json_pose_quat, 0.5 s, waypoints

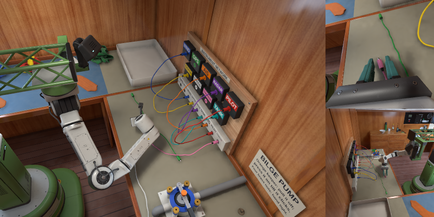R 671 61 839, 2 74 -67, 100 -3 0, 33. Base. Camera 453 -827 1865, 28 64 -71, 94 -34 5
{"arm": {"position": [0.671, 0.061, 0.839], "rotation": [0.283, -0.655, -0.637, -0.291], "gripper": 0.033}, "base": [0.000, 0.000, 0.000]}

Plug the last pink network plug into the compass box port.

{"arm": {"position": [0.670, 0.060, 0.820], "rotation": [0.283, -0.656, -0.636, -0.291], "gripper": 0.000}}
